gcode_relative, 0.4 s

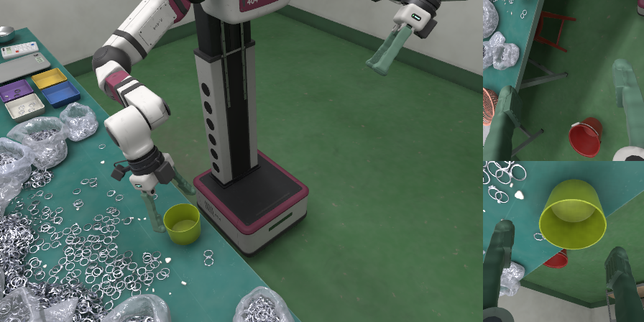R 406 -521 98, 30 14 -95, -40 91 0, 100. L 543 -68 325, -13 -57 -81, -59 70 -40, 100. Camera 917 -704 708, -59 43 -68, 62 78 -5

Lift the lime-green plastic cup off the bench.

T1 G91 G1 X2.3 Y8.1 Z-21.0
